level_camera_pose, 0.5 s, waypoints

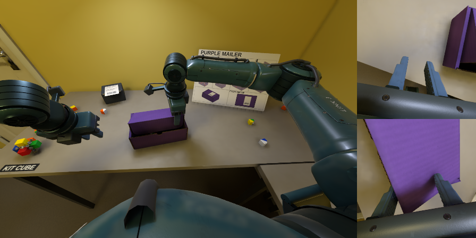R -15 326 365, -3 98 19, -23 -19 95, 62. L -282 308 248, -9 91 41, 98 0 21, 30. Base. Head -13 43. Camera 444, 0 69 73, 100 0 0
R496581341497598519477481595062 L430577312491591541598500521030 B500500500 E500500

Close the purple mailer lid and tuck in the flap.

R497586337501600503477498597085
